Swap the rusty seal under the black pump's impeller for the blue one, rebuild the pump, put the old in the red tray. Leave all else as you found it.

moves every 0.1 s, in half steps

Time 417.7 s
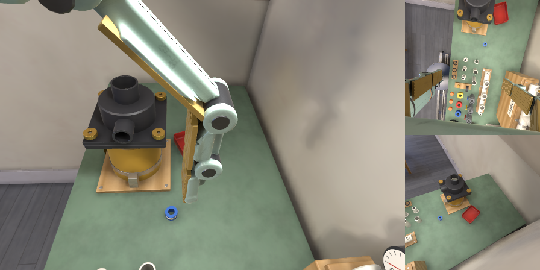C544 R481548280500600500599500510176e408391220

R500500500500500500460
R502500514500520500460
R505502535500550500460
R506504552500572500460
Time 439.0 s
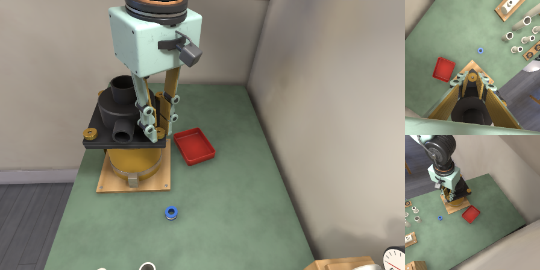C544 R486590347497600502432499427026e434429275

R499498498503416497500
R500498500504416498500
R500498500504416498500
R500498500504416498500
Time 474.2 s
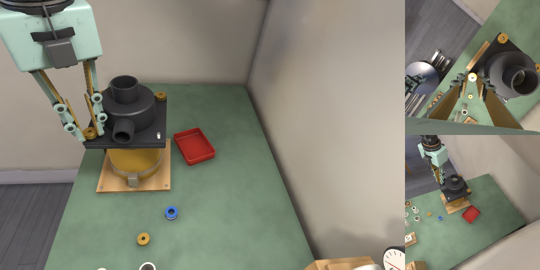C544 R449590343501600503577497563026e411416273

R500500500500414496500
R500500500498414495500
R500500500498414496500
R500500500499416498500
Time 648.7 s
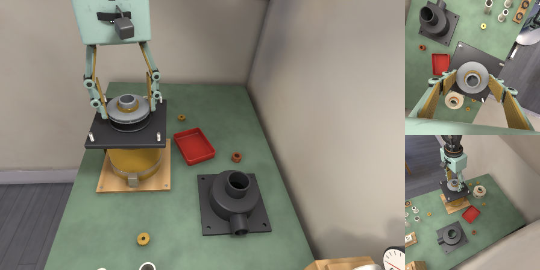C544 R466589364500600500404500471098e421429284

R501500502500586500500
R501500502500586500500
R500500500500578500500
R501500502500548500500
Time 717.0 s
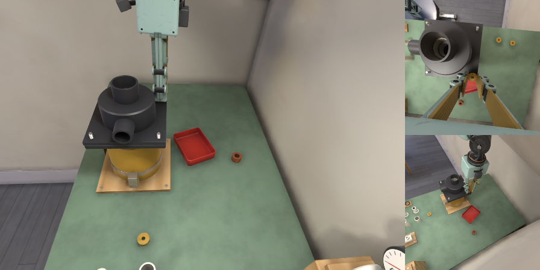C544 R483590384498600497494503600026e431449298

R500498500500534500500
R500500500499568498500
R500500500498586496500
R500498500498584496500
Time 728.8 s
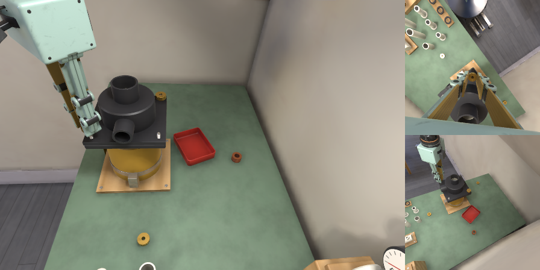C544 R449585343503600503424500565026e410414270

R500500500
R500500500
R500508500
R500520500
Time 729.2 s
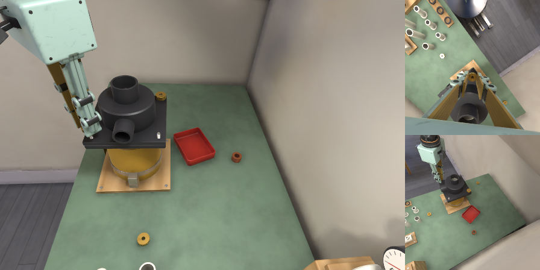C544 R449586343502600503424500565026e410414271

R499524498
R500520500
R500510500
hold
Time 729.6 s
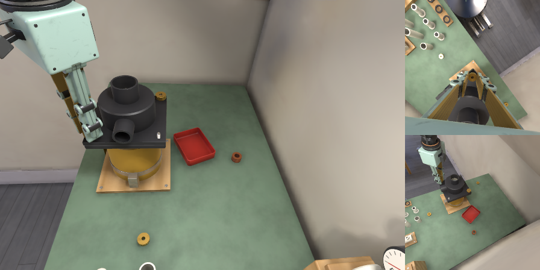C544 R449589343502600502424500565026e411416273

hold
R500506500502534499500
R500506500503568501500
R500506500503584503500
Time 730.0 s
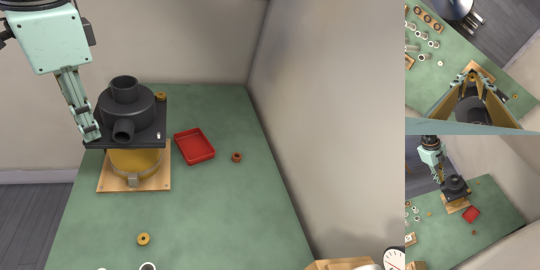C544 R449589343503600503447499585026e411416273

R500504500502586505500
R500504500502586504500
R500504500503586503500
R500504500503586501500
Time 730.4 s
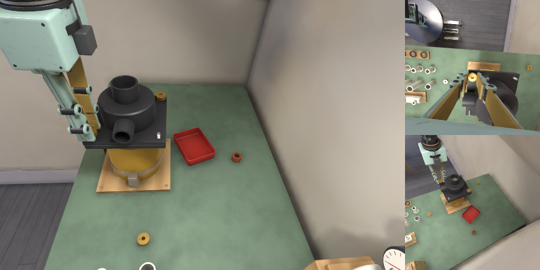C544 R449590343503600502505497600026e411416273

R500504500503586503500
R500504500503586503500
R500504500503586503500
R500504500503586503500
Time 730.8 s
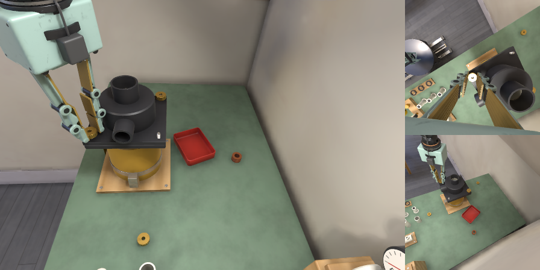C544 R449590343502600502561497579026e411416273

R500504500503586503500
R500504500503586503500
R500504500503586503500
R500504500503586501500
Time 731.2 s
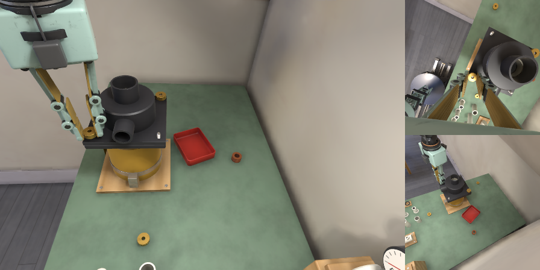C544 R449590343502600503593497537026e411416273

R500504500503586501500
R500502500503586503500
R500502500503586503500
R500502500503586503500
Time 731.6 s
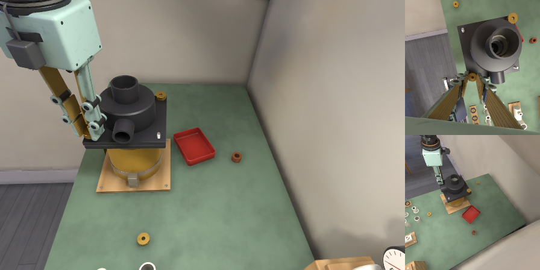C544 R449590343503600503595498469026e411416273

R500502500502584504500
R500502500502584505500
R500502500502584505500
R500502500503586503500
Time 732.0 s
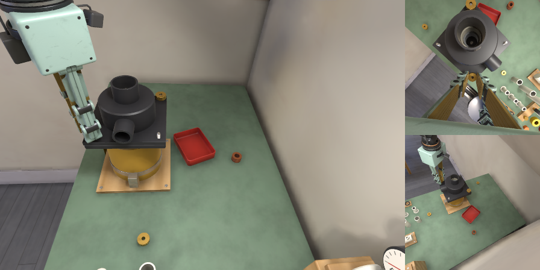C544 R449590343502600502560500420026e411416273

R500502500503584503500
R500502500503584503500
R500502500504584505500
R500502500503586503500
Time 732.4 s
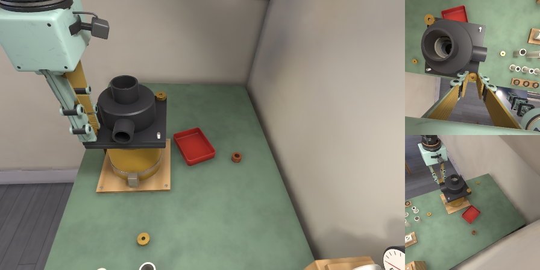C544 R449590343503600502504502400026e411416273

R500502500503586503500
R500500500503584503500
R500500500503584503500
R500500500503584503500
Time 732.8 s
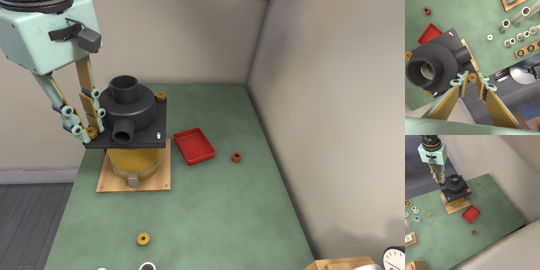C544 R449590343502600502445503416026e411416273

R500500500505584502500
R500500500505584502500
R500500500504584500500
R500500500503584501500
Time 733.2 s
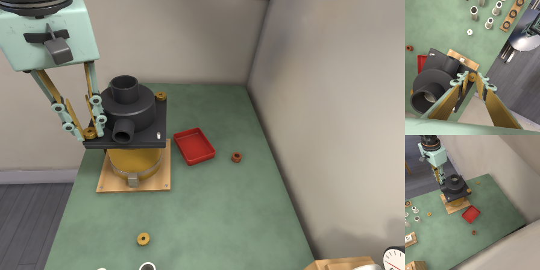C544 R449590343502600503407503462026e411416273

R500500500503582501500
R500500500503584503500
R500500500502584504500
R500500500502564504500
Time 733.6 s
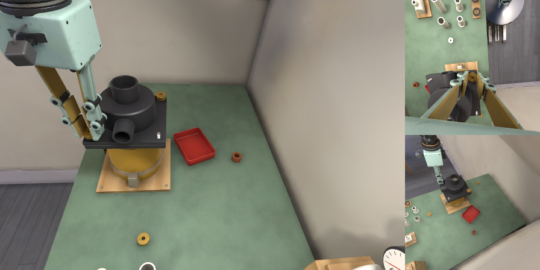C544 R449590343502600503402502521026e411416273

R500500500501530502500
hold
hold
R500500500500502500510
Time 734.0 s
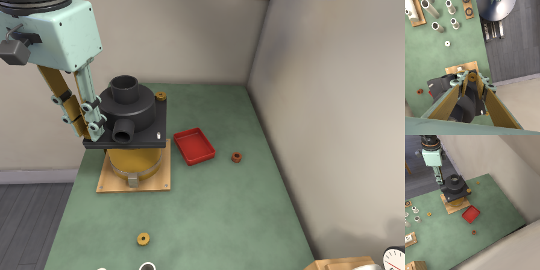C544 R449590343502600503404502528026e411416273

R500500500500502500509
hold
hold
R500496500500492500500
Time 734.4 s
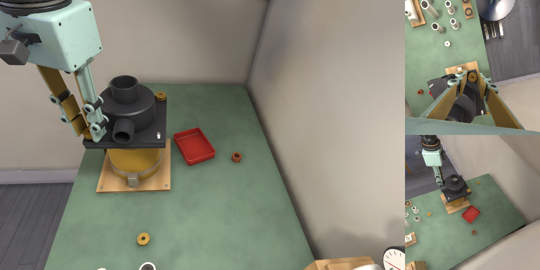C544 R449590343503600503404502528035e411416273

R500486500500462500500
R500476500497432499500
R500476500497418499500
R500482500497416497500
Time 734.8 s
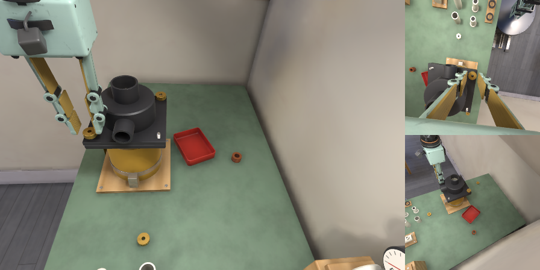C544 R449586343502600503402503481035e410414271

R500490500498416496500
R500496500499416498500
R500500500497416499500
R503502501497414499500
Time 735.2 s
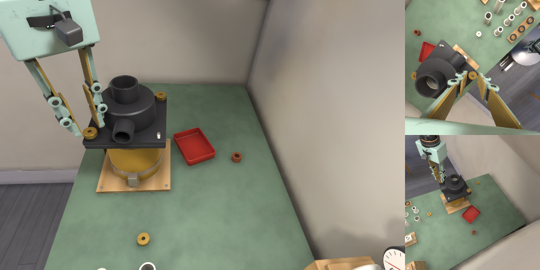C544 R449585343502600503430503428035e410414270

R498500501497414497500
R500500500498416496500
R500500500499416498500
R500500500499416498500
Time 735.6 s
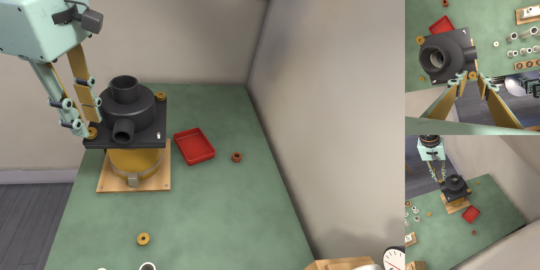C544 R449585343502600503484503401035e410414270

R500500500497416499500
R498500501497416497500
R502500499498416496500
R500500500499416498500
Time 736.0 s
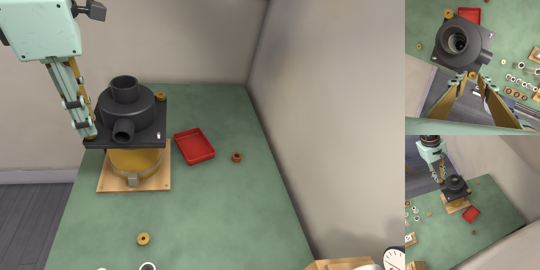C544 R449585343502600503537501407035e409414270

R500500500499416498500
R501502502497416497500
R500502500497416497500
R500506500499416498500
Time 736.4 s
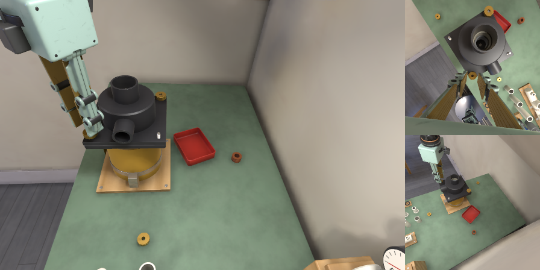C544 R449585343502600502587499452035e410414270

R500514500499416498500
R500522500499416498500
R500526500498422496465
R502518499499450498500
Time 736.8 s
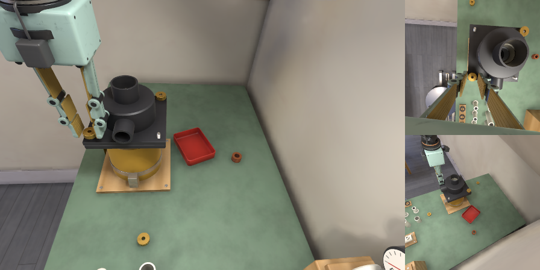C544 R449590343502600503600498506035e411416272

hold
R500500500500498500500
hold
hold
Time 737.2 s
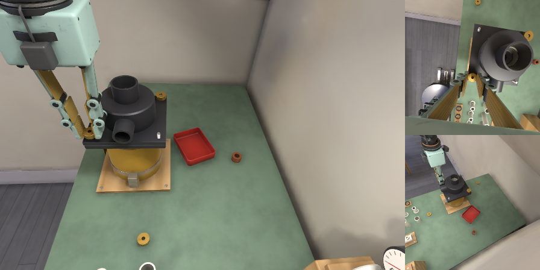C544 R449590343502600503600498510026e411416273

hold
hold
R500500500500534500500
R500500500501568502500
R500500500502584504500
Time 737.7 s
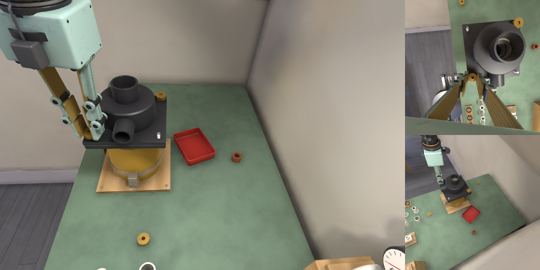C544 R449590343503600502599498486026e411416273

R500500500503584503500
R499498498503584503500
R499498498503584503500
R500498500502586505500
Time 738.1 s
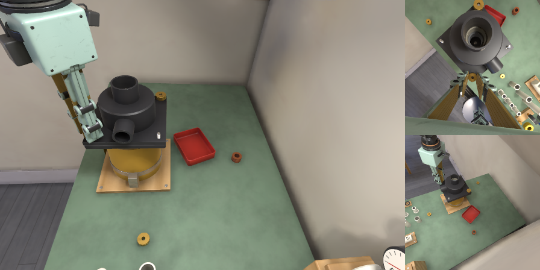C544 R449590343503600503568500427026e411416273

R500500500502586504500
R500500500502586504500
R500500500503584503500
R500500500503584503500
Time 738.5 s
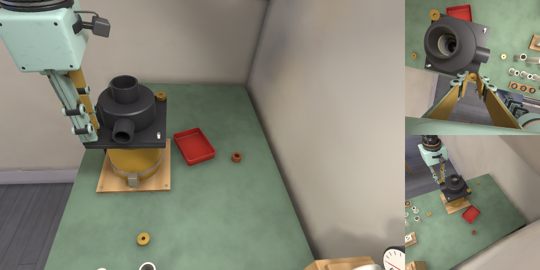C544 R449590343502600502513501401026e411416273

R500500500505584502500
R500500500504586500500
R500500500505586502500
R500500500503584503500
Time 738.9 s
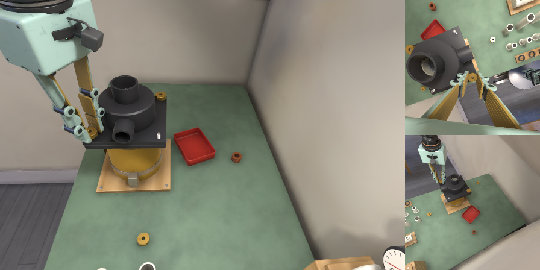C544 R449590343502600502454503411026e411416273

R500500500503584503500
R500500500503586501500
R500500500503586501500
R500500500503584503500
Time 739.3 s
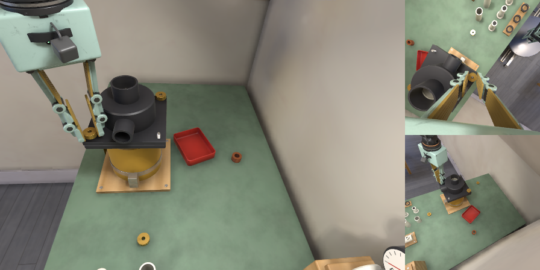C544 R449590343502600502411503454026e411416273

R500498500503584503500
R500498500503584501500
R501498502501584502500
R501498502501580502500
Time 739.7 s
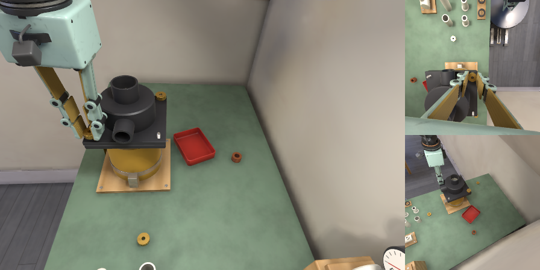C544 R449590343502600502401502513026e411416273

R501498502501552502500
hold
hold
R500498500502500499500
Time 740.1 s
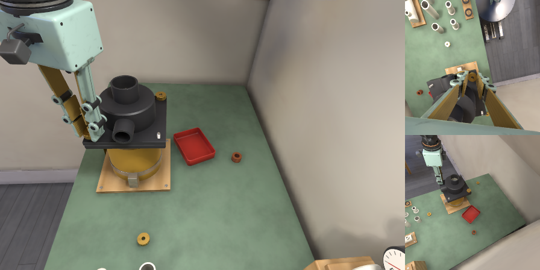C544 R449590343502600502404502528026e411416273

hold
hold
hold
hold
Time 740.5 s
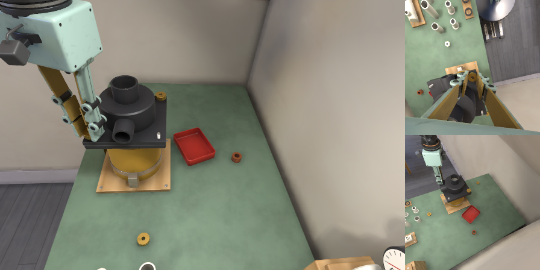C544 R449590343502600503404502528026e411416273

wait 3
R501496502500500500510
R501496502500500500509
hold
hold
R499500498
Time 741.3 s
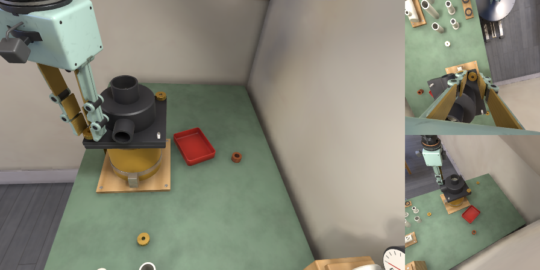C544 R449590343502600503404502528035e411416273

hold
R499494498500482500500
R500482500499448498500
R500474500499424498500
